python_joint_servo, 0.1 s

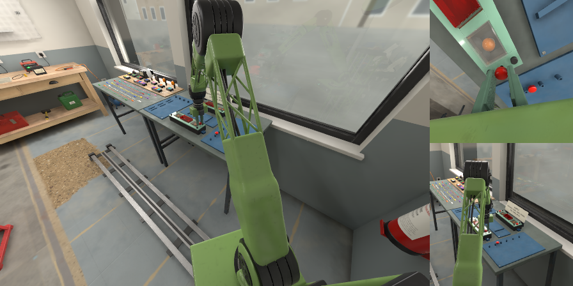R joints -3 38 99 0 42 -17, 866 40 889, 0 0 -100, 34 -94 0, 23. Torso joints 546. Base. Head -16 42. Camera 20 172 1474, 71 -20 -67, -28 -96 0
arm.servo_j([-0.050, 0.667, 1.736, -0.003, 0.742, -0.293])
arm.gripper.move(0.023)
torso.move(0.546)
base.move(0.000, 0.000, 0.000)
head.move(-0.279, 0.735)

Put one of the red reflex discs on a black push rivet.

arm.servo_j([-0.048, 0.675, 1.732, 0.002, 0.746, -0.298])
arm.gripper.move(0.014)
